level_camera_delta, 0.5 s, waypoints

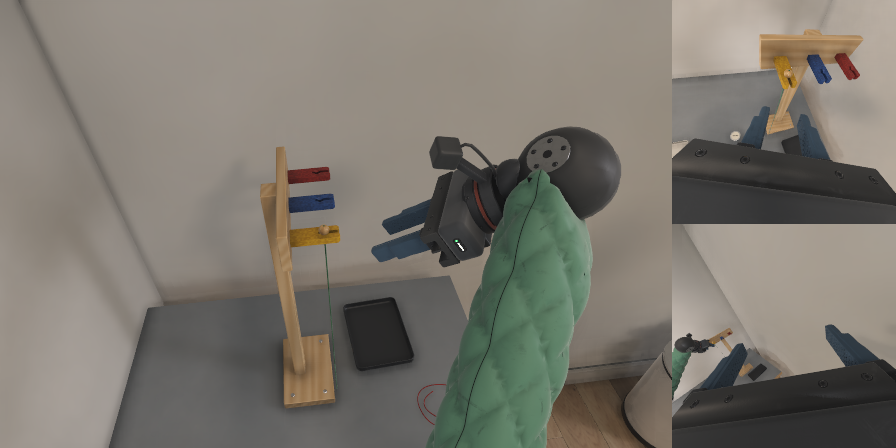R 884 157 613, -83 7 55, 56 11 82, 110. L 50 369 393, -74 61 27, 33 -2 94, 40. Camera 828, -3 66 75, 100 4 0

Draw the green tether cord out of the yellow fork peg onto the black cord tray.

R500500500500500500500 L420567523497494498500
